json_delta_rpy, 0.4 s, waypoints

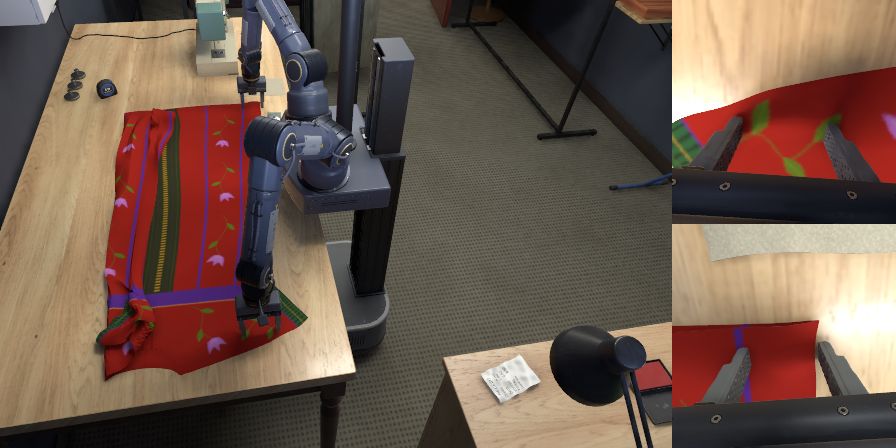R 233 -522 814, 2 -5 -100, -100 0 -2, 65. L 294 551 814, 0 5 -100, 100 0 0, 78. Base. Camera 287 1328 1980, -16 -69 -71, -98 19 4

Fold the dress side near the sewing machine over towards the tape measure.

{"right": {"position": {"x": 10.7, "y": 0.6, "z": -3.3}, "rotation": {"roll": -0.1, "pitch": 0.5, "yaw": -0.5}, "grip": 0.49}, "left": {"position": {"x": 11.1, "y": -1.1, "z": -2.5}, "rotation": {"roll": 0.1, "pitch": -0.2, "yaw": 0.0}, "grip": 0.62}, "base": {"forward": -0.1, "left": 0.0, "turn_left": 0.0}}
